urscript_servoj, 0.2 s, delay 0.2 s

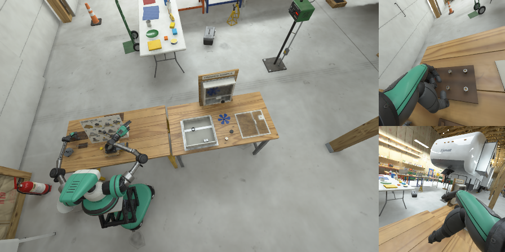R joints 88 42 -32 112 7 -111 71, 595 -324 342, 66 -18 -73, 38 -76 53, 96, tips 15 -12 123, 23 106 124, 7 106 125, -10 40 66, -21 39 60. L joints 95 44 -70 62 56 -67 52, 742 349 37, 8 -15 -99, -87 -49 1, 13, tips 17 -27 106, 17 -67 108, 6 -43 74, -10 -40 66, -22 -39 60. Torso joints 155. Base. Camera -237 -887 1757, 45 -2 -89, -17 -98 -7
servoj([1.5409, 0.7395, -0.5552, 1.9561, 0.1135, -1.9412, 1.2313]) # right
rq_move(0) # right
set_thumb([0.015, -0.012, 0.123]) # right
set_index([0.023, 0.106, 0.124]) # right
set_middle([0.007, 0.106, 0.125]) # right
set_ring([-0.010, 0.040, 0.066]) # right
set_little([-0.021, 0.039, 0.060]) # right
servoj([1.6524, 0.7618, -1.2238, 1.0847, 0.9796, -1.1744, 0.9065]) # left
rq_move(221) # left
set_thumb([0.017, -0.027, 0.106]) # left
set_index([0.017, -0.067, 0.108]) # left
set_middle([0.006, -0.043, 0.074]) # left
set_ring([-0.010, -0.040, 0.066]) # left
set_little([-0.022, -0.039, 0.060]) # left
set_torso([0.155])
set_base([0.000, 0.000, 0.0000])

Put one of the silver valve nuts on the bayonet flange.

set_index([0.023, 0.106, 0.125]) # right
set_middle([0.006, 0.106, 0.125]) # right
set_little([-0.021, 0.039, 0.059]) # right
servoj([1.6243, 0.7360, -1.2302, 1.0615, 0.9559, -1.1448, 0.9320]) # left
rq_move(222) # left
set_ring([-0.010, -0.041, 0.066]) # left
set_little([-0.021, -0.039, 0.060]) # left
set_base([0.000, 0.000, 0.0006])
